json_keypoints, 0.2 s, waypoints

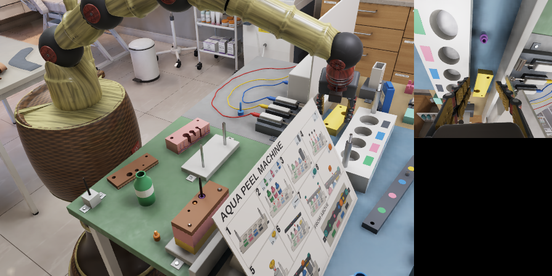R 857 55 997, 7 48 -87, -98 17 2, 61. Base. Camera 743 -865 1569, -24 77 -60, 97 24 -7
{"arm": {"points": [848.8, -2.4, 1101.7, 897.3, 48.2, 996.2, 817.6, 62.4, 997.4]}, "base": [0.0, 0.0, 0.000]}

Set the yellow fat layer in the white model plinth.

{"arm": {"points": [850.5, 23.3, 1092.0, 906.8, 68.1, 987.8, 829.6, 92.6, 988.0]}, "base": [0.1, -0.1, 0.000]}
